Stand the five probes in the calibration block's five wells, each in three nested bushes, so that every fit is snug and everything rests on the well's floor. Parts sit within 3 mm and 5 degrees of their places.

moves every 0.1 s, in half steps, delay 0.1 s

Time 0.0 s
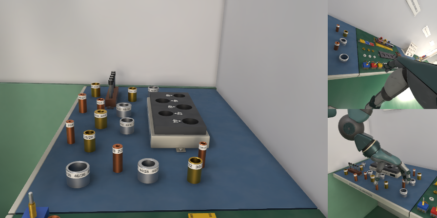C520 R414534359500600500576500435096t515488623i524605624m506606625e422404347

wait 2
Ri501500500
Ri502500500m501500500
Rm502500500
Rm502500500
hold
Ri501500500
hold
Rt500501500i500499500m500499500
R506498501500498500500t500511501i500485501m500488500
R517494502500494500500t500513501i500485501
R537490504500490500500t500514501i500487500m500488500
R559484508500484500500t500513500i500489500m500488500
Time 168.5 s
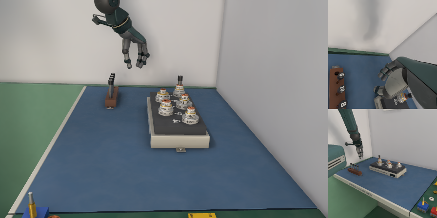C520 R474556512501600500573499569025t515527624i523567625m507567625e415433454

R424506541500486500500
R439506534500488500500
R459504526500492500500
R474502516
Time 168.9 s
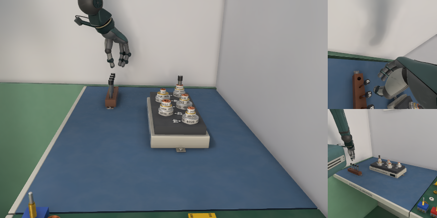C520 R459557520501600500565500576025t515527624i523567625m507567625e410432458

hold
R495500502500500500500
R499500502
hold
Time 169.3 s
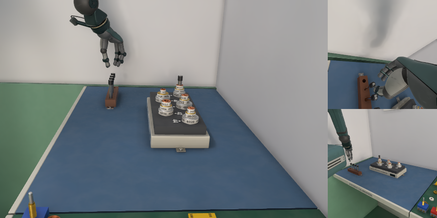C520 R457557521500600500565500576025t515527624i523567625m507567625e409432459

hold
hold
R502510501500500500500
R502520501
R501534503
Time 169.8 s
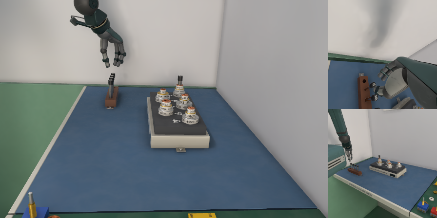C520 R457559522500600500565500576025t515527624i523567625m507567625e410433460

R501544503
R502538501
R502526501
hold
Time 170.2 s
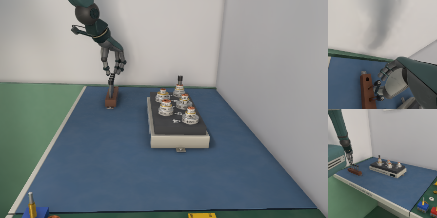C520 R457566522500600500565500576025t515527624i523567625m507567625e411439462

R500502500
hold
Rt500504500i500495500m500495500
hold
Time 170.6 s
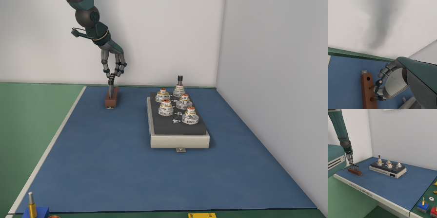C520 R457567522500600500565500576023t515527624i523566625m507566625e411440462

Rt500504500i500495500m500495500
Rt500504500i500495500m500494500
Ri500495500m500495500
Rt500503501i500495500m500494500
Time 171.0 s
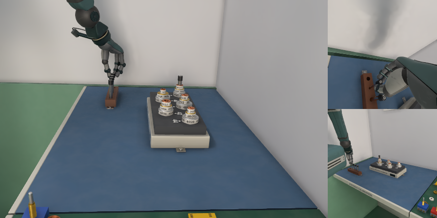C520 R457567522500600500565500576012t515532624i524559626m507559626e411440462

Rt500499500i500495500m500499499
Ri500494500
Rt500503499i500499499m500498499
Rt501509498i500499499m500496499
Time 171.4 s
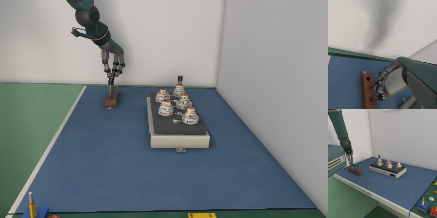C520 R457567522500600500565500576011t515530625i524555626m507557625e411440462

hold
Rt500506499
Ri499498499
Rt500505499m499496499
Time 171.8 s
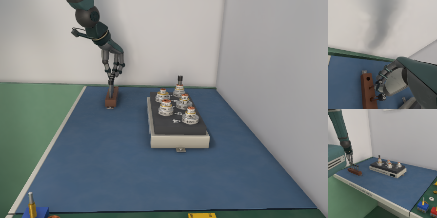C520 R457567522500600500565500576009t515532625i524556625m507557625e411440462

hold
R500494500
R500482500
R500464500
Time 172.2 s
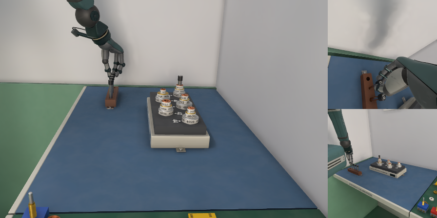C520 R457565522500600500565500576009t515532625i524556625m506557626e411438461

R501444498t500506498
R502430496
R503424495m500496498
R508424489500502500500t500506499
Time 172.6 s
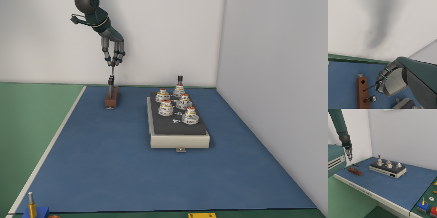C520 R458552522501600500565499576009t515532624i524556625m506557626e408428457

R517422477499506502500
R528430460499510502500
R542444441500514500500
R556466423500516500500
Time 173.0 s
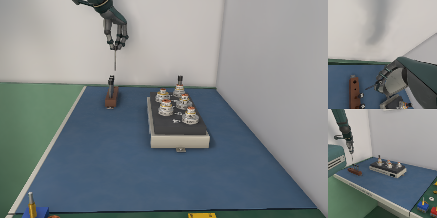C520 R463538514500600500570500572009t515532625i524556625m506557626e407418449

R566486413500520500500
R570502406500522500500
R571506404500522500500
R570506401498522499500
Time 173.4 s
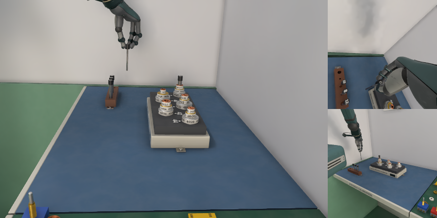C520 R477537496500600501580499560009t515532625i524556625m506557626e412416441

R570506401498522499500
R572506402500522500500
R572506402500522500500
R572504402500522500500
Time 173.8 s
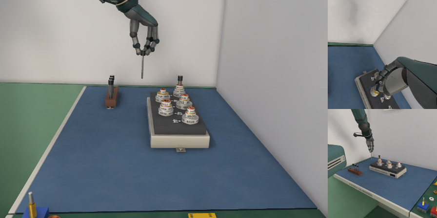C520 R492538476500600500588500547009t515532625i524556625m506557626e419417432

R570504401500520500500
R570506401498520499500
R571506400500520500500
R570506401500520500500
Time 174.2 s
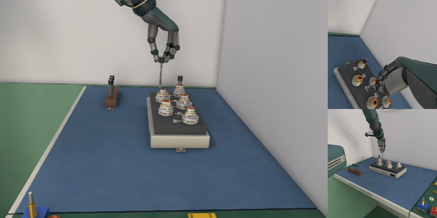C520 R506539457500600500594500533009t515532625i524556625m506557626e425420424

R569506403500520500500
R563504411500518500500
R554504424500514500500
R540502442499510497500
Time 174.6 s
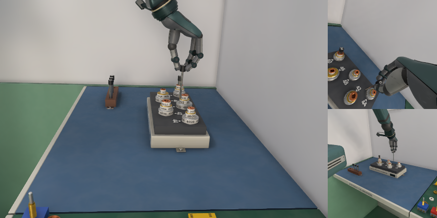C520 R519540439499600500598501521009t515532625i524556625m506557626e431425416

R527500462499506497500
R514500478
R506500489500502500500
hold
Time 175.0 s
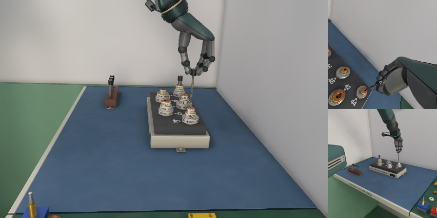C520 R523540434500600500598500518009t515532625i524556625m506557626e432427414

hold
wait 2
R501508498
R503514499
R503516499
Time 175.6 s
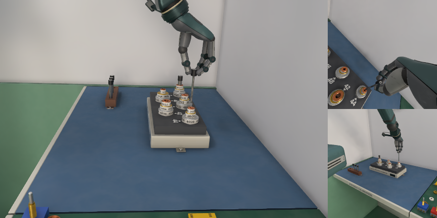C520 R523541433500600500598500517009t515532625i524556625m506557626e433428413

R502514501
R500512500
R500510500
R500506500
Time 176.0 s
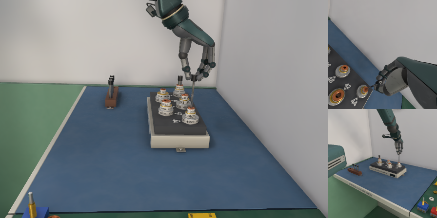C520 R523544433500600500598500517009t515532625i524556625m506557626e434430414

hold
hold
R497508501
R497518501
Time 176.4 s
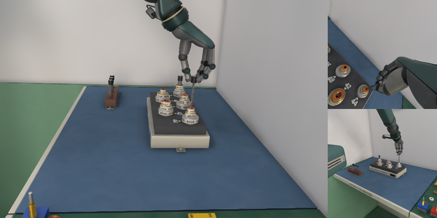C520 R523545433500600500598500517009t515532625i524556625m506557626e434430414

R497532501
R499542502
R499546502
R500544500
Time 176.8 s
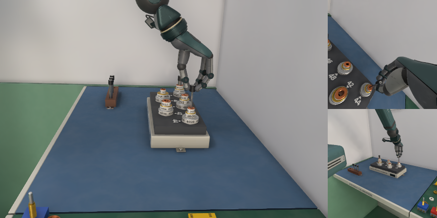C520 R523553434500600500598500517009t515532625i524556625m506556626e437436414

R500532500
R498522499t500505499i500499500
Rt500502500m500499500
R500504500t500499500i500501500m500501500
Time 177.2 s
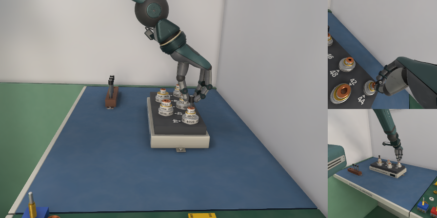C520 R523558434500600500598500517010t515532625i524556625m506557626e438439415

Rt500497500i500503500m500503500
Rt500495500i500506500m500505500
Ri500507500m500508500
Rt500499500m500506500
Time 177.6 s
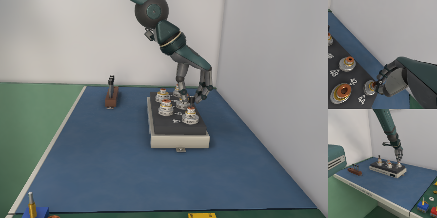C520 R523559434500600500598500517019t515527625i524562625m506562626e438439415

Rt500501499
Rm500500499
Rm500499500
Rt500501500
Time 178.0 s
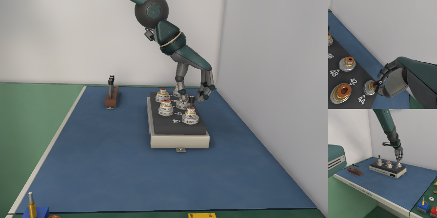C520 R523559434500600500598500517021t515528624i524564625m506565625e438439415

hold
hold
hold
R500486500
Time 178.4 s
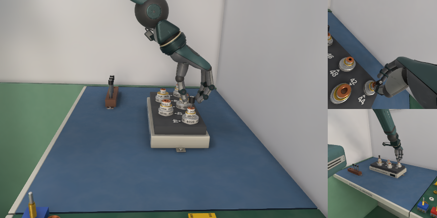C520 R523558434500600500598500517020t515529624i524564625m506564626e438439415

R495474504500498500500t500498500i500502500m500503500
R482462522500496500500
R463460544500492500500t500498500i500502500
R445472566500486500500
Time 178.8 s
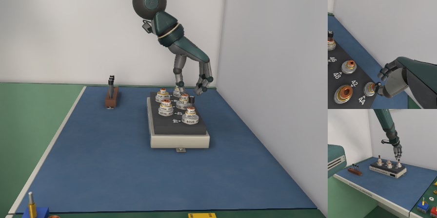C520 R519552438500600500598499520024t515528624i524566625m506567626e435433416

R432492582500482500500
R427504590499480502500
R428508593499480502500
R425510594500480500500
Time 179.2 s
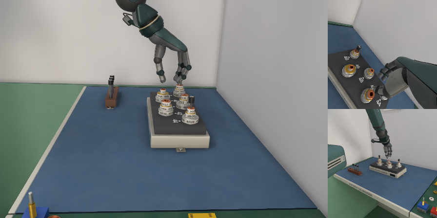C520 R505551455500600500594500534025t515527624i524567625m506567626e430427425

R425510594502480501500
R424510596502480501500
R424510596500478500500
R424510593500478500500
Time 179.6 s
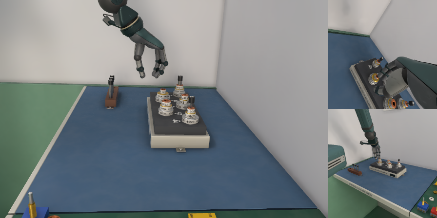C520 R489553474501600500588499547025t515527624i524567625m506567626e424426435

R424510593499478502500
R424508596500478500500
R423510595500478500500
R424510593500478500500
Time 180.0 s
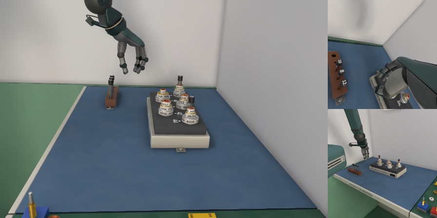C520 R474555493500600500579500561025t515527624i524567625m506567626e418426445

R425510590500478500500
R436508579500482500500
R447506567502484501500
R461502547500490500500
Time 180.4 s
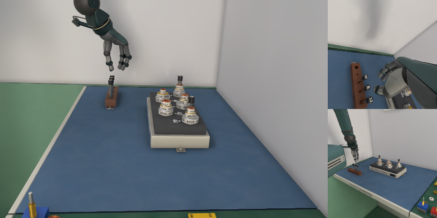C520 R461557509500600500570500572025t515527624i524567625m506567626e412428454

R476502528500494500500
R488502514
hold
R499500502500500500500
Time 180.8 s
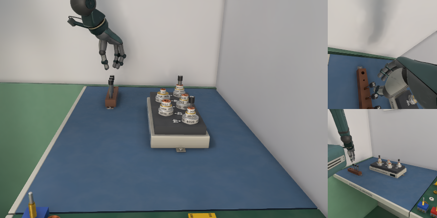C520 R458557513500600500568500574025t515527624i524567625m506567626e411429456

hold
hold
R500508500
R502520501
R503534504
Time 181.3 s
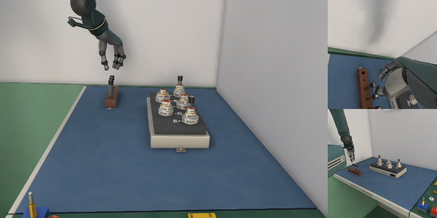C520 R458559513500600500568500574025t515527624i524567625m506567626e411430456

R503542504
R500538500
R500526500
R500512500
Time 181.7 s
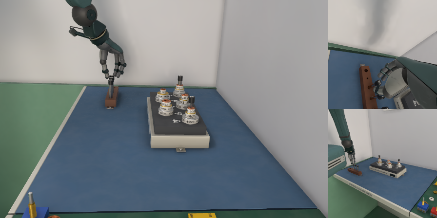C520 R458567513500600500568500574025t515527624i524567625m506567626e413436459

hold
hold
Rt500506500i500495500m500494500
hold
Ri500495500m500494500
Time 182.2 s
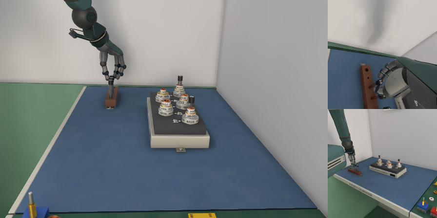C520 R458567513500600500568500574017t515531624i524563625m506563626e413437459

Rt500505500i500495500m500494500
Rt500504500i500495500m500494500
Rt500502500i500494500m500496499
Rt500499500i500496500m500500499
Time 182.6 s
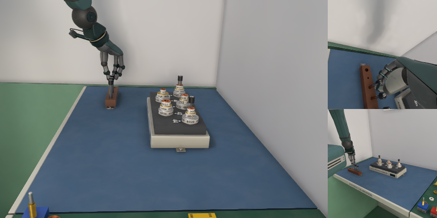C520 R458567513500600500568500574010t515533625i524558626m507558626e413437459

Rt500506498i499498499m500497498
Rt501508498i499500499
Rt501507498
Ri500499499
